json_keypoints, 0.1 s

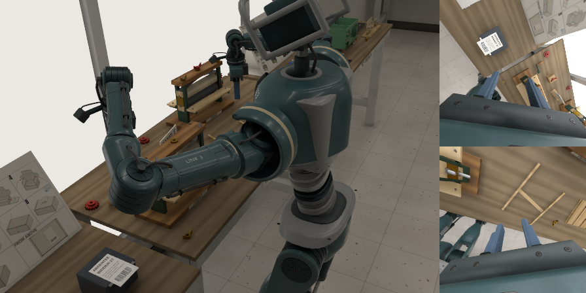R 423 -366 265, 0 0 -100, 51 -86 0, 38. L 395 318 394, 24 0 -97, 75 -64 19, 58. Base. Camera -362 1021 986, 46 -73 -51, -86 -51 -5
{"right": {"points": [423.5, -366.1, 384.6, 408.4, -341.3, 264.6, 438.1, -390.9, 264.5]}, "left": {"points": [365.7, 318.2, 510.5, 423.7, 292.7, 401.4, 365.7, 342.4, 386.7]}, "base": [0.0, 0.0, 0.000]}

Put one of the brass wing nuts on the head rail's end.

{"right": {"points": [413.2, -427.1, 383.6, 403.5, -400.8, 263.4, 423.6, -455.0, 263.8]}, "left": {"points": [365.8, 318.1, 510.4, 423.9, 292.7, 401.4, 365.8, 342.4, 386.7]}, "base": [-0.1, -0.2, 0.000]}
